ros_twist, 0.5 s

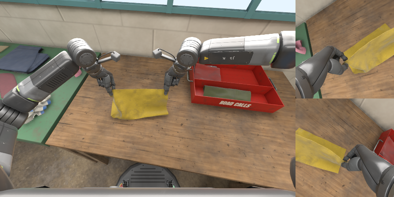R 453 -83 914, -44 19 -88, 89 0 -45, 0, tips 13 41 125, 17 53 126, 6 45 63, -10 43 56, -22 42 51. L 444 173 913, -45 -13 -88, -89 1 45, 0, tips 16 -43 122, 23 -51 124, 6 -45 63, -10 -43 56, -22 -42 51. Base. Head 0 52. Camera 89 1 1368, 58 0 -82, 0 -100 0

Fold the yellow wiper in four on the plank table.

right_twist: {linear: {x: 0.048, y: 0.008, z: -0.081}, angular: {x: 0.00, y: 0.33, z: 0.00}}
right_gripper: {position: 0.001}
right_thumb: {thumb_x: 0.000, thumb_y: 0.000, thumb_z: 0.000}
right_index: {index_x: 0.000, index_y: 0.000, index_z: 0.000}
right_middle: {middle_x: 0.000, middle_y: 0.000, middle_z: 0.000}
right_ring: {ring_x: 0.000, ring_y: 0.000, ring_z: 0.000}
right_little: {little_x: 0.000, little_y: 0.000, little_z: 0.000}
left_twist: {linear: {x: 0.034, y: 0.010, z: -0.079}, angular: {x: 0.01, y: 0.33, z: 0.00}}
left_gripper: {position: 0.000}
left_thumb: {thumb_x: 0.000, thumb_y: 0.000, thumb_z: 0.000}
left_index: {index_x: 0.000, index_y: 0.000, index_z: 0.000}
left_middle: {middle_x: 0.000, middle_y: 0.000, middle_z: 0.000}
left_ring: {ring_x: 0.000, ring_y: 0.000, ring_z: 0.000}
left_little: {little_x: 0.000, little_y: 0.000, little_z: 0.000}
cmd_vel: {linear: {x: 0.000, y: 0.000}, angular: {z: 0.000}}
head: {pan: 0.00, tilt: 0.00}
